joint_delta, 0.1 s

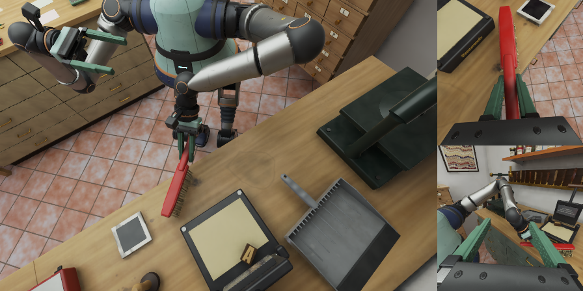R joints 55 29 -8 119 -68 79 -6, 345 -58 333, -2 99 -15, 99 1 -11, 80. L joints -60 147 62 120 -112 65 92, 484 110 78, 58 -3 -81, -4 -100 1, 22. Torso joints 273. Camera 685 315 673, -39 -17 -90, -22 97 -9

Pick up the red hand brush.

R500500500501500500501500 L442496525496450528522479
